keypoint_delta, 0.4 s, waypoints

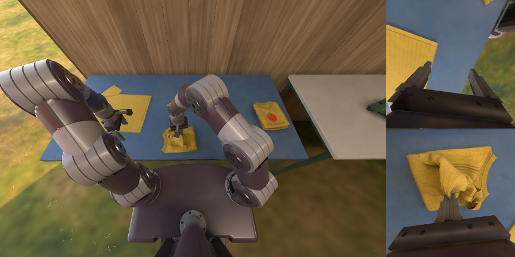R -76 681 368, 0 100 0, -98 0 -18, 4. L -378 611 339, 0 100 0, 10 0 -99, 90. Base. Head 0 60. Camera 750, 0 87 50, 100 0 0

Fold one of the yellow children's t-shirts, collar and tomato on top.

R492485490496500503507500498 L500500500500500500500500500 B500500500
